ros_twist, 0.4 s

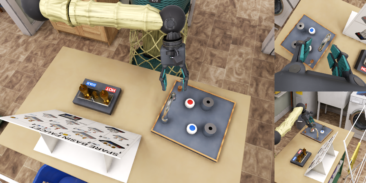R 708 141 187, 45 16 -88, 5 -99 -16, 61. Camera 1110 117 834, -47 -14 -87, -17 98 -7

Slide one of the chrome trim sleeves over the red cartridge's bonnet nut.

twist: {linear: {x: -0.006, y: 0.224, z: -0.072}, angular: {x: -0.07, y: -0.29, z: 0.65}}
gripper: {position: 0.061}
